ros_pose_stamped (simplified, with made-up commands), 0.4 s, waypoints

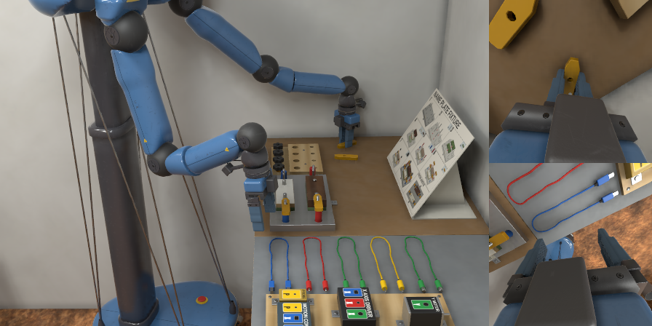R 476 -330 138, 13 -4 -99, -4 -100 4, 94. L 589 463 15, 0 0 -100, -74 68 0, 23. Base. Camera 830 -1653 964, -26 86 -44, 96 28 -3
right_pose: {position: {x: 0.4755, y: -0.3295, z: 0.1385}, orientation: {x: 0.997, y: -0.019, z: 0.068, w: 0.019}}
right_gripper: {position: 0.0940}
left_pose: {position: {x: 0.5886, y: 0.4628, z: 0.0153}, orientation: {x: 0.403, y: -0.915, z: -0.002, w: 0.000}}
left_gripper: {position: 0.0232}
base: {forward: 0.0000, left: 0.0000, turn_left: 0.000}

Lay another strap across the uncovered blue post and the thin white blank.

right_pose: {position: {x: 0.4756, y: -0.3297, z: 0.1384}, orientation: {x: 0.997, y: -0.019, z: 0.068, w: 0.019}}
left_pose: {position: {x: 0.5870, y: 0.4587, z: 0.0239}, orientation: {x: 0.409, y: -0.913, z: -0.002, w: 0.000}}
left_gripper: {position: 0.0109}
base: {forward: 0.0001, left: -0.0001, turn_left: 0.000}
